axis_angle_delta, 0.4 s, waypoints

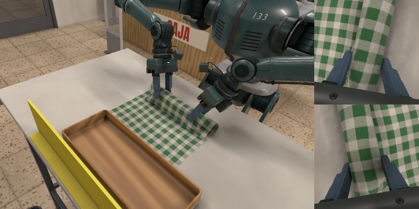R 402 -69 39, 25 37 -89, 96 0 27, 48. L 401 80 40, 24 -38 -89, -97 -1 -26, 48. Base. Camera 880 354 498, -57 -53 -62, -72 69 7

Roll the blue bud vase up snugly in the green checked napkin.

right position: -0.3 0.0 1.0; rotation: 0.02 1.00 -0.01 18.4; gripper: 3.8
left position: -0.4 0.0 1.0; rotation: 0.02 1.00 -0.02 18.7; gripper: 3.8
base: 0.0 0.0 0.0
